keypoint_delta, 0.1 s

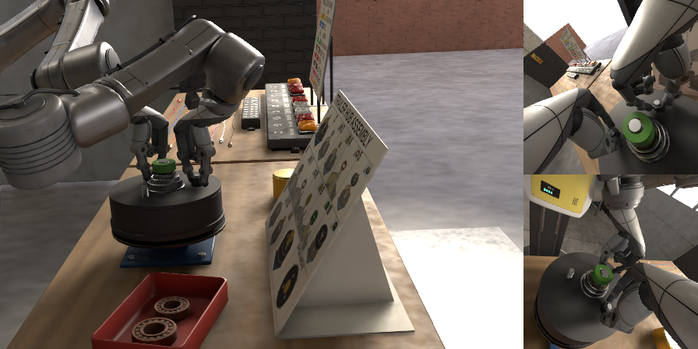R -131 349 1112, 0 100 0, -65 0 76, 8, tips 16 32 134, 17 67 135, 7 47 80, -11 44 71. L -217 349 1159, 0 100 0, -46 0 -89, 7, tips 16 -33 134, 17 -67 135, 7 -47 80, -11 -44 71. Base. Camera 487, -1 30 95, 100 4 0

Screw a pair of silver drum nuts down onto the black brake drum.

R500500499487500502514500497t502515496i501491497m500500496r500500498 L500500501496500512503500487t501492498i501506498m500500496r500500497 B500500500
